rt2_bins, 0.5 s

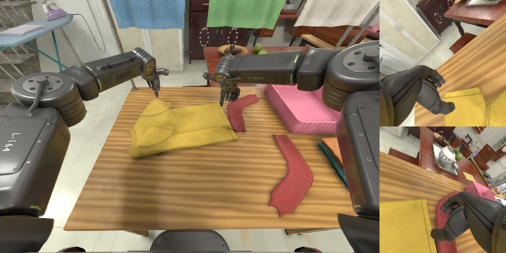R 643 -161 851, -7 5 -100, 79 -61 -8, 47, tips 12 10 104, 18 69 105, 3 69 105, -11 69 102, -23 71 91. L 718 160 852, -9 -2 -100, -99 -9 9, 46, tips 13 -10 104, 18 -68 105, 4 -68 105, -10 -69 103, -23 -71 92. Base. Head 0 48. Camera 135 0 1250, 66 0 -75, 0 -100 0

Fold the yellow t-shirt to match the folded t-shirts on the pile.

0 144 135 123 124 124 134 142 128 133 128 128 124 128 128 124 128 128 124 128 128 123 128 131 135 121 130 122 147 145 128 123 128 128 132 128 128 132 128 128 132 128 128 132 128 128 128 128 128 128
